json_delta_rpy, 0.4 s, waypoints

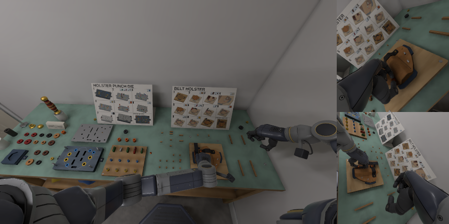R 415 -394 231, 0 0 -100, 70 71 0, 15, tips 17 25 107, 18 67 108, 6 43 74, -9 40 66, -21 39 59. L 371 -183 30, 0 0 -100, -98 22 0, 2, tips 17 -35 106, 19 -57 108, 7 -45 63, -11 -43 56, -22 -42 51. Base. Head 3 48. Camera 112 1 769, 67 4 -74, 5 -100 0

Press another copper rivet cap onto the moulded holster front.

{"right": {"position": {"x": 0.1, "y": -0.4, "z": -0.3}, "rotation": {"roll": -0.1, "pitch": 0.0, "yaw": -0.1}, "grip": 0.12, "thumb": {"thumb_x": -0.2, "thumb_y": 1.9, "thumb_z": -1.4}, "index": {"index_x": 0.8, "index_y": -3.8, "index_z": -1.5}, "middle": {"middle_x": 0.0, "middle_y": -0.1, "middle_z": -1.5}, "ring": {"ring_x": 0.0, "ring_y": 0.0, "ring_z": -2.0}, "little": {"little_x": 0.1, "little_y": 0.0, "little_z": -1.0}}, "left": {"position": {"x": -1.2, "y": 0.3, "z": 3.6}, "rotation": {"roll": 0.1, "pitch": -0.1, "yaw": 0.0}, "grip": 0.11, "thumb": {"thumb_x": -0.1, "thumb_y": 5.9, "thumb_z": 0.1}, "index": {"index_x": -1.2, "index_y": -7.3, "index_z": -0.4}, "middle": {"middle_x": 0.0, "middle_y": 1.0, "middle_z": 4.5}, "ring": {"ring_x": 0.0, "ring_y": 1.5, "ring_z": 4.0}, "little": {"little_x": 0.5, "little_y": 1.5, "little_z": 3.0}}, "base": {"forward": -0.1, "left": -0.3, "turn_left": 0.0}, "head": {"pan": 0.1, "tilt": 0.0}}
